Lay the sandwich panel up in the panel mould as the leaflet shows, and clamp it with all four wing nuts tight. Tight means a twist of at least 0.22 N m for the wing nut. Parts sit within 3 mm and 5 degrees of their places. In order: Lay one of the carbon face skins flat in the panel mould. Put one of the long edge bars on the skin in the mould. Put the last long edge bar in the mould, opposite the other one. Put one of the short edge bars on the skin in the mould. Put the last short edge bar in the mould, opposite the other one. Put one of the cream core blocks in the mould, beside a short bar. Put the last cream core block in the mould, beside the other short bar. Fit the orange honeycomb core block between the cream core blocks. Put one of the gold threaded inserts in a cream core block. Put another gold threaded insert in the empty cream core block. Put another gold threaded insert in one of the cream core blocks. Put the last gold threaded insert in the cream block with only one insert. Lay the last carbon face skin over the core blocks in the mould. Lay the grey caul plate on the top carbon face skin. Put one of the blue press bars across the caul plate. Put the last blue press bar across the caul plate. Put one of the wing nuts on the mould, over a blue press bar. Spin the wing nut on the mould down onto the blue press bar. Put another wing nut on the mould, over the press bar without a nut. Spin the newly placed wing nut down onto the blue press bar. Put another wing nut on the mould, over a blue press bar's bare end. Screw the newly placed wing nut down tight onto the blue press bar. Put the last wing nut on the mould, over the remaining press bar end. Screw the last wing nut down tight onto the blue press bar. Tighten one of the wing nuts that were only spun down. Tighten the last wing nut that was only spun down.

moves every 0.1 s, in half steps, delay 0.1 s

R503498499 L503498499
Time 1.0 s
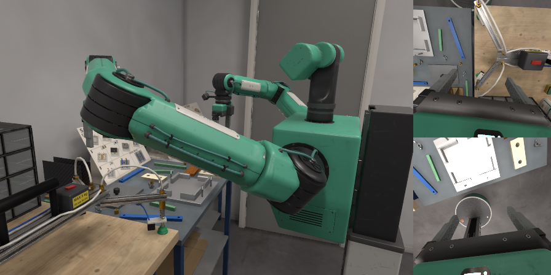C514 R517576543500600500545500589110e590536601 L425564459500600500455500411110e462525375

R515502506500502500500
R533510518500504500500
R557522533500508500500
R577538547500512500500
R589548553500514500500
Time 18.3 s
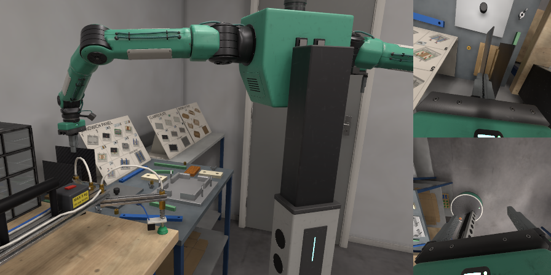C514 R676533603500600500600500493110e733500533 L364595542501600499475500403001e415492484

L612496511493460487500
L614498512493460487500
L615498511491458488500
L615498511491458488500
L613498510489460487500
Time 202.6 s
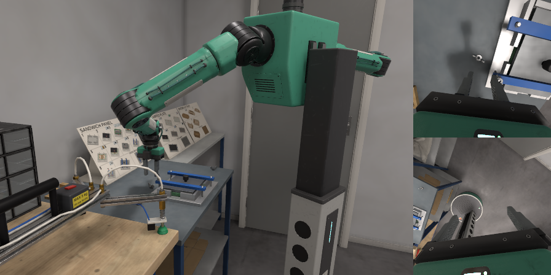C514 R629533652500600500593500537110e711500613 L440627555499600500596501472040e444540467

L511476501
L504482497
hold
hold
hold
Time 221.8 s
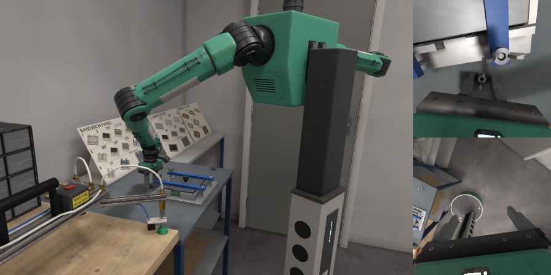C514 R629533652500600500593500536110e712500613 L437645561499600500438499421031e440538484

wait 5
L499500497
hold
hold
hold
L499474497
L501446498
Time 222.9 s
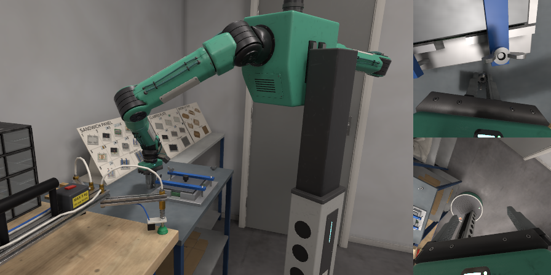C514 R629533652500600500593500536110e712500613 L437643561499600499438499421017e440537483

L502420496
L507406495501498498500
L526404487501496498500
L546416478498494499500
L571446466498490499500
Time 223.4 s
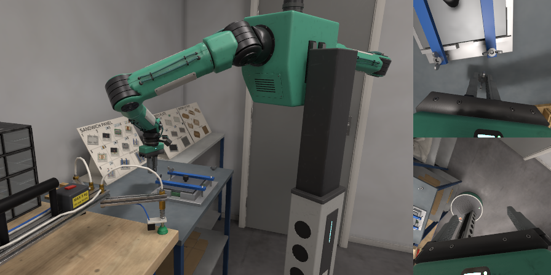C514 R629533652500600500593500536110e712500613 L441623559499600500440500420017e436529476

L587472458498486499500
L596496454500484500500
L598506454501484498500
L597510453501484498500
L596510454500484500500
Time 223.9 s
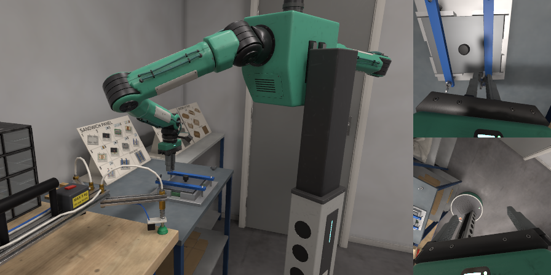C514 R629533652500600500593500536110e712500613 L464619548500600500451500413017e438528467

L597510455498486499500
L598510454498486499500
L596512454500486500500
L590514456501486498500
L569518465501488498500
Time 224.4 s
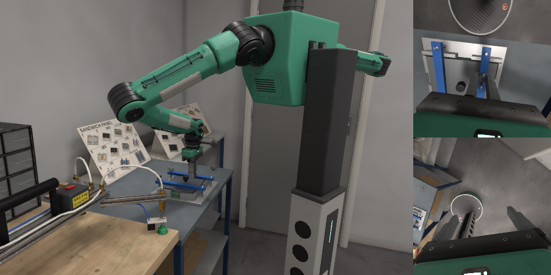C514 R629533652500600500593500536110e711500613 L491622536500600500464499407017e443536463

L547522476500492500500
L525518488
L507512495
L499506497
hold
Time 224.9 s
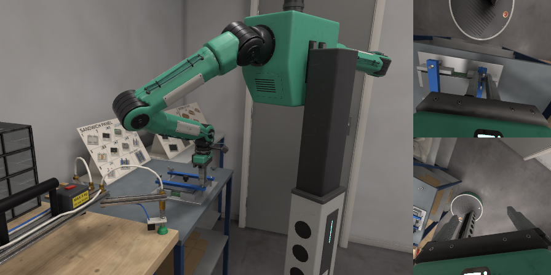C514 R629533652500600500593500536110e711500613 L497627533500600499468499405017e446540462

hold
hold
L501500498502498501500
L503502499
L500506500502498501500
L498508499
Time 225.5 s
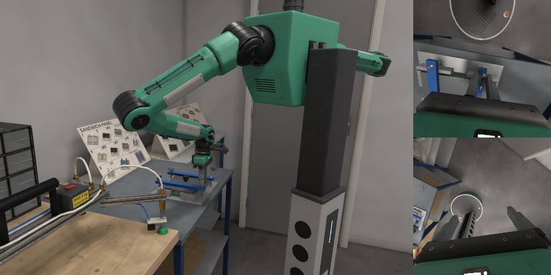C514 R629533652500600500593500536110e711500613 L498627533499600500469500405017e446541462

L498508499
L501508498
L501508498
L501498498
L501498498
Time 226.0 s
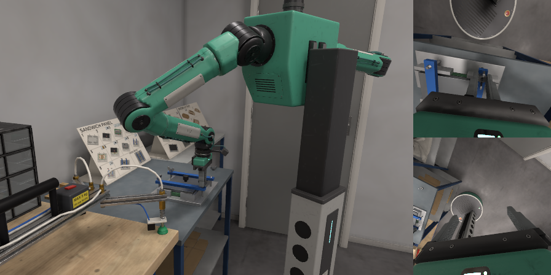C514 R629533652500600500593500536110e711500613 L497629533499600500469500405017e447541463

hold
hold
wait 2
L499500497500506500500
L499500497500542500500
L499502497500580500500
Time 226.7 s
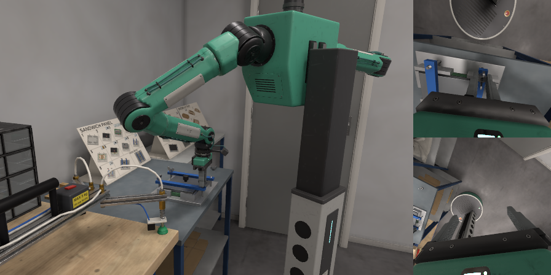C514 R629533652500600500593500536110e711500613 L497629533499600500468500405017e446541463

L501502498500600500500
L501500498500604500500
L502498496500604500500
L500498496500606500500
L500498496500606500500
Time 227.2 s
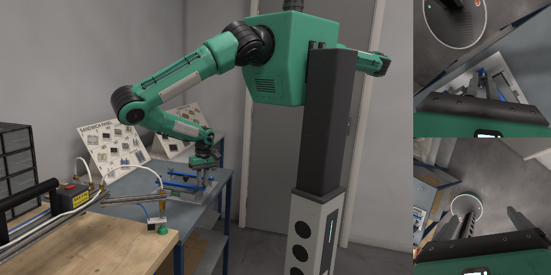C514 R629533652500600500593500536110e711500613 L497629533499600500408499462017e442537469

L500496496500598500500
L500494496500562500500
L500490496
hold
L500490496500500500500
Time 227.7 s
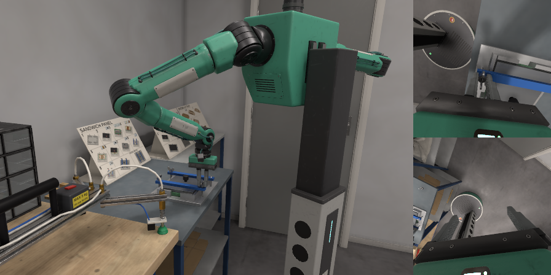C514 R629533652500600500593500536110e712500613 L497629533499600501404499527017e438533475

hold
hold
L501498498500500500500
hold
hold
hold
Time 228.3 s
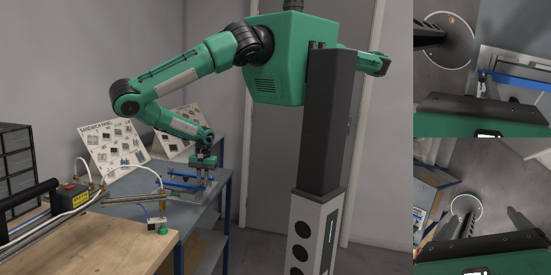C514 R629533652500600500593500536110e712500613 L497629533499600501404499528017e438533475

hold
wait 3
L501500498500500500523
hold
hold
hold
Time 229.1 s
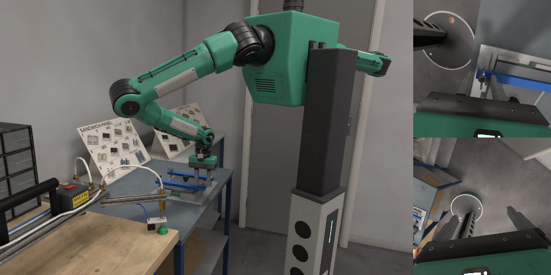C514 R629533652500600500593500536110e711500613 L497629533499600501404499528040e438533475

hold
L511490508500490500500
L531478526499476502500
L544478524499466502500
L545488509500464500500
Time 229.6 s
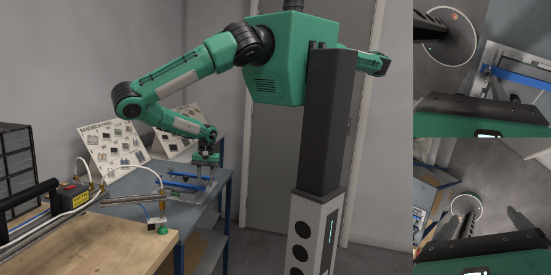C514 R629533652500600500593500536110e711500613 L501627537499600500401499517040e439535478

L536496483500464500500
L527498460500466500500
L506500451500466500500
L486500456501464498500
L466500479500464500500
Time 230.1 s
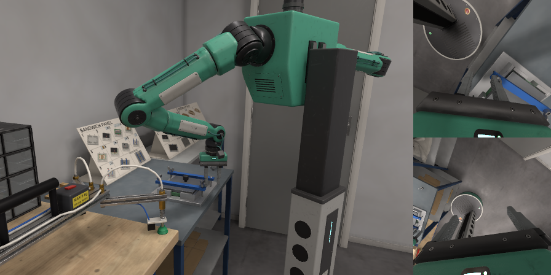C514 R629533652500600500593500536110e712500613 L507626531498600500401498485040e443540474

L455500507500464500500
L457500533500464500500
L467500552500464500500
L489500558502464501500
L513500548502466501500
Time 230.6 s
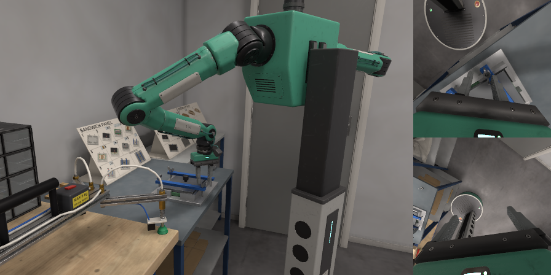C514 R629533652500600500593500537110e711500613 L498626537499600500411499453040e442538470

L532500520502466501500
L543498496502466501500
L539498474500466500500
L523500458500464500500
L499500456500464500500
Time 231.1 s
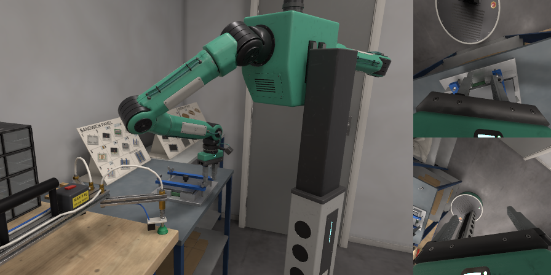C514 R629533652500600500593500536110e711500613 L506626539498600500430499428040e446545473

L473500467500464500500
L454500488500464500500
L442500509500464500500
L448500528500466500500
L464500542502466501500
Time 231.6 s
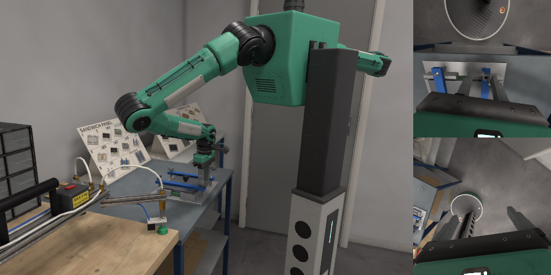C514 R629533652500600500593500536110e711500613 L497626536499600500458499409040e446542464

L493500542502466501500
L521498532502466501500
L541498513502466501500
L548498492500464500500
L536500472500464500500
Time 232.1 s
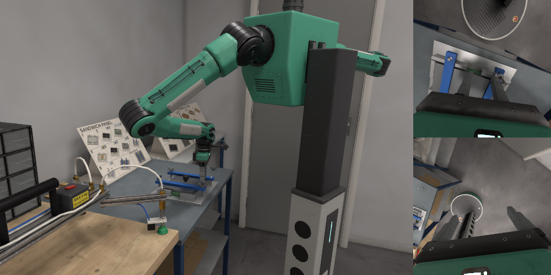C514 R629533652500600500593500537110e711500613 L499627543499600500488500401040e449547469

L513500459500466500500
L485500457500466500500
L459500462500464500500
L443500480500464500500
L439500499500464500500
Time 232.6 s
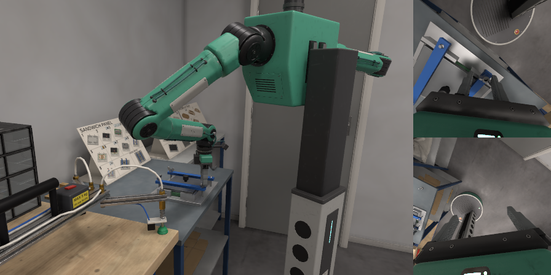C514 R630533652500600500593500536110e712500613 L497627535499600501521501402040e451547460

L455500519499466502500
L482500533499466502500
L508498539502466501500
L533498532502464501500
L543500512502464501500
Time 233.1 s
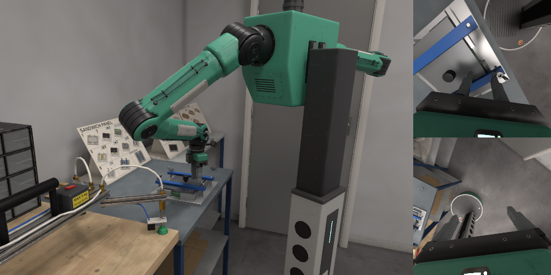C514 R629533652500600500593500537110e711500613 L491627541499600500551500414040e451547460

L542500489503464499500
L524500465501466498500
L500500450500466500500
L492506452500474500500
L503516465
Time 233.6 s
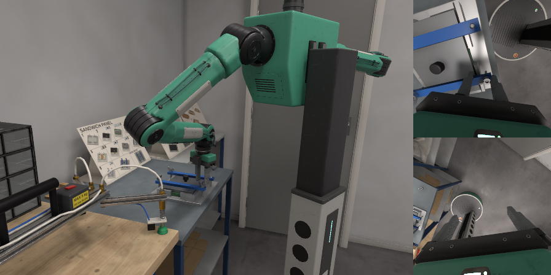C514 R629533652500600500593500536110e711500613 L497627536498600500575501434040e456551457

L506516481
L504508493500500500500
hold
hold
hold
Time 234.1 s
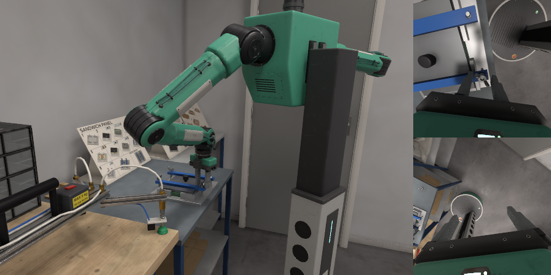C514 R629533652500600500593500536110e711500613 L497630533499600500577501436040e457550453

L502500496500500500460
hold
hold
L501498498
hold
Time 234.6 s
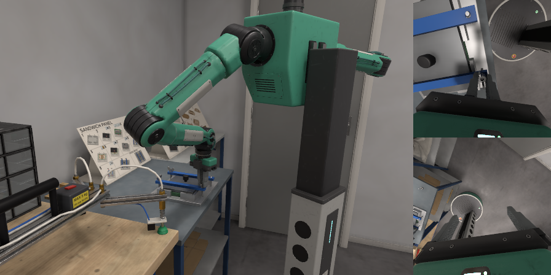C514 R629533652500600500593500536110e711500613 L497630533499600500577501436016e457550453

hold
L499498497500546500500
L499498497500594500500
L499498497500614500500e463472530
L499498497500614500500
L499498497500614500500
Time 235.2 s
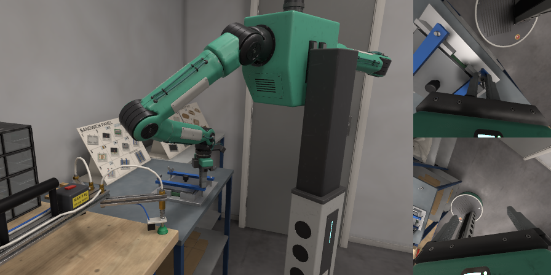C514 R629533652500600500593500536110e711500613 L497630533499600500523501403016e452547457

L499498497500614500500
L498498499500614500500
L498498499500614500500
L498498499500614500500
L498498499500614500500
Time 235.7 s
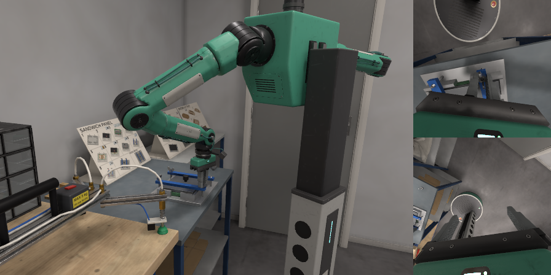C514 R629533652500600500593500537110e711500613 L497630533499600500428499431016e445540464

L498498499500616500500
L498498499500608500500
L500498500500568500500
L500498500500526500500
hold
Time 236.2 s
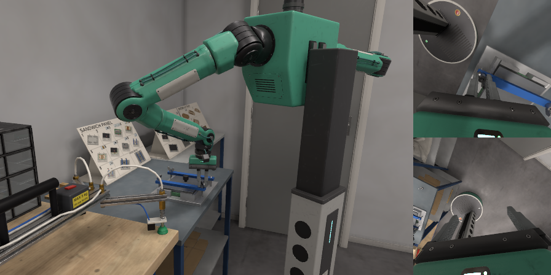C514 R629533652500600500593500536110e711500613 L497630533499600500400499506016e440535472

hold
L500498500500500500534
hold
hold
hold
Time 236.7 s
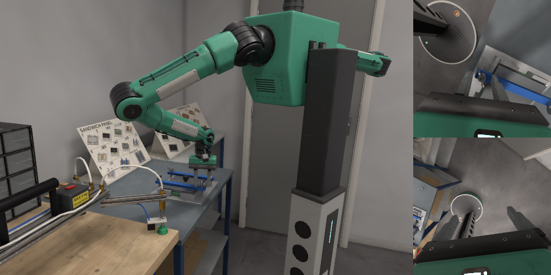C514 R629533652500600500593500536110e711500613 L497630533499600500400499507050e440535472

L502498496500492500500
L502498496500456500500
L501498498500416500500
L499500497502396501500e517518473
L499500497502392501500
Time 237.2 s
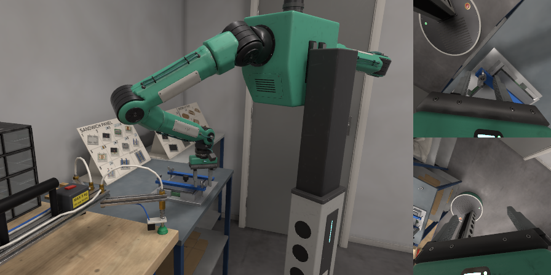C514 R629533652500600500593500536110e711500613 L497629533499600500406499467050e442537470

L501500498502394501500
L501500498500394500500
L501498498500392500500
L501498498500392500500
L501500498502394501500
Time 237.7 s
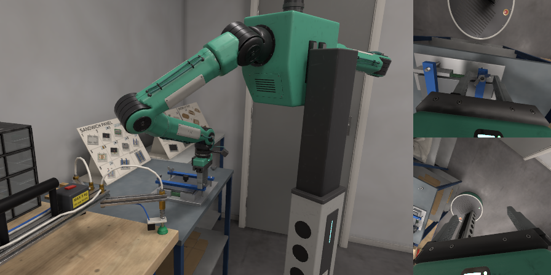C514 R629533652500600500593500536110e711500613 L497630533499600500475500403050e447542462

L501500498502394501500
L501500498502392501500
L500498500500392500500
L501498498500394500500
L501500498502394501500
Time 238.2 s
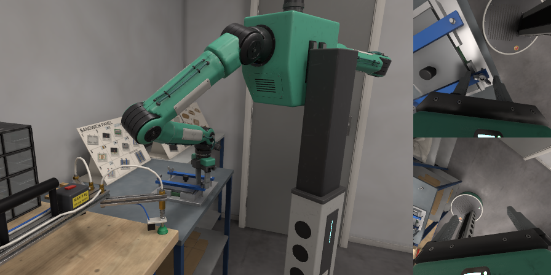C514 R629533652500600500593500536110e711500613 L497629533499600500567500426050e455548455

L501500498502394501500
L501500498500400500460
L501500498500436500460
L499500497499476502460
L498500499499496502471
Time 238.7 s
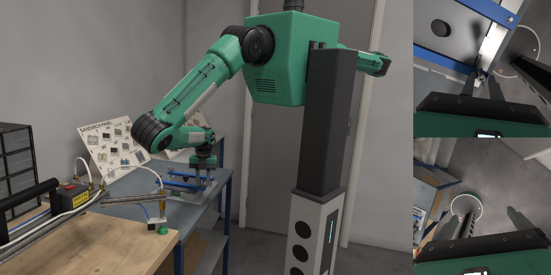C514 R629533652500600500593500536110e711500613 L497630533499600500600501494016e463554449

hold
hold
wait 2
L501500498503548499500
L501500498501594498500
L501500498500614500500
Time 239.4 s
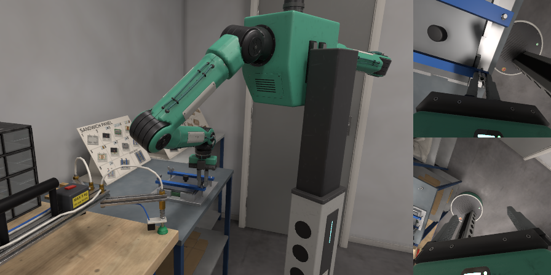C514 R629533652500600500593500536110e711500613 L497630533499600500596501472016e462553450

L501500498500614500500e461472529
L501500498500614500500
L499500497500616500500
L499500497500616500500
L499500497500616500500
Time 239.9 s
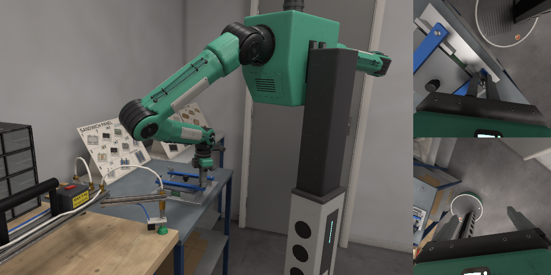C514 R629533652500600500593500536110e711500613 L497630533498600500524501403016e452546457

L499500497498616499500
L499500497498610499500
L499500497500584500500
L501500498500492500500
hold
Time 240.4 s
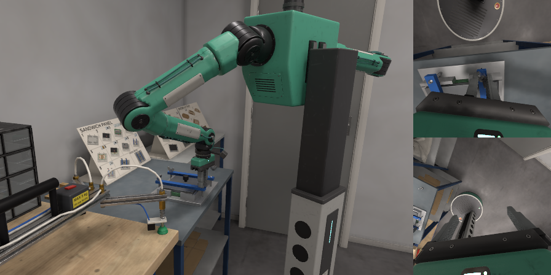C514 R629533652500600500593500536110e711500613 L497630533499600500443499418017e446541464

hold
hold
hold
L501498498500498500524
hold
hold
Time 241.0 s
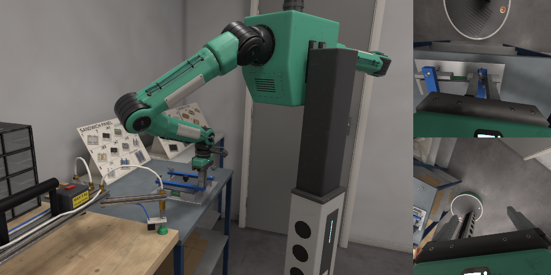C514 R629533652500600500593500536110e711500613 L497630533499600500458499409028e447542463

hold
hold
L500480500
L501456507500498500500
L505458541500490500500
L511476579500480500500
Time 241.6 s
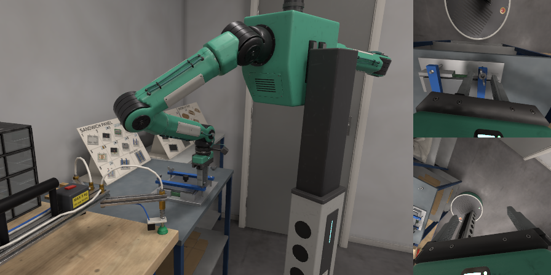C514 R629533652500600500593500536110e711500613 L497625534499600500459499409040e446541463

L516492604500474500500
L516498609500472500473
L516500609502472501500
L515498606502474501491
L515498606502474501500
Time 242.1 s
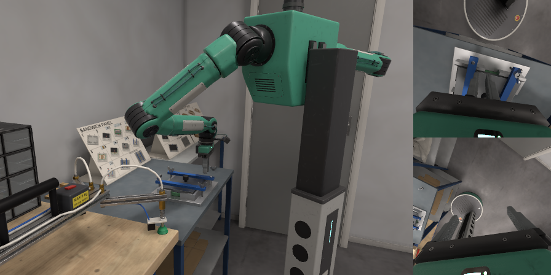C514 R629533653500600500593500537110e711500613 L501623559499600499480499402013e450552484

L515498606502472501504
L517498607500472500500
L516498609501474498505
L514498608503474499500
L515498606502472501504
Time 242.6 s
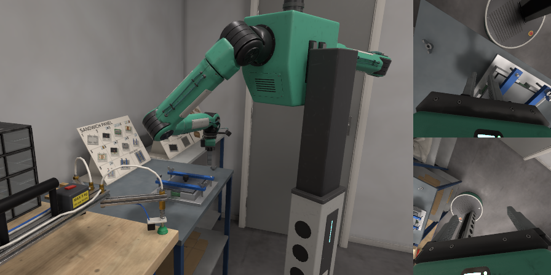C514 R629533652500600500593500536110e711500613 L506622588500600499505499400026e459560508

L515498606502472501500
L515500606502474501504
L512514602502474501500
L512530595502476501500
L509544567502482501500
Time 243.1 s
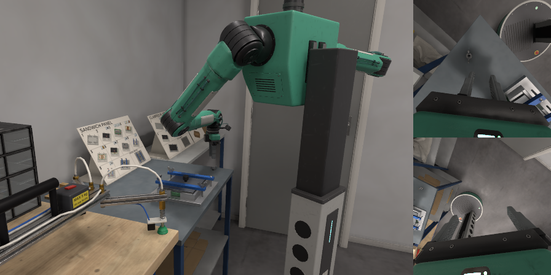C514 R629533652500600500593500536110e711500613 L510625619500600499532499405034e476560536

L504550534
L500538509504498500500
hold
L498500495502500501500
hold
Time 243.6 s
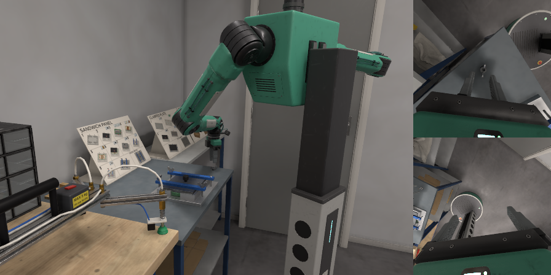C514 R629533652500600500593500536110e711500613 L511633627500600500537500407034e481561540

L501500498
L501512498e513508500
L504528497
L506540494
L503544495
